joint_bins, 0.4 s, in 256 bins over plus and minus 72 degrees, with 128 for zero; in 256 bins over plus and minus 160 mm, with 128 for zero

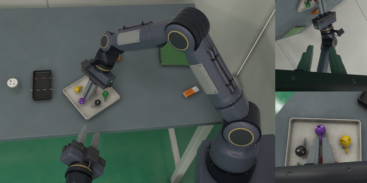R joints 23 35 -25 88 44 49 68, 504 -442 30, 42 34 -84, 64 -77 1, 4. L joints 5 75 62 68 -5 49 -117, 504 -214 197, -24 -93 -28, 72 -36 60, 30. Torso joints 502. Camera 506 208 1091, -14 -52 -84, -99 13 9

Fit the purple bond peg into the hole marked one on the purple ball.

128 128 128 128 128 128 128 45 128 128 128 128 128 128 128 69 128
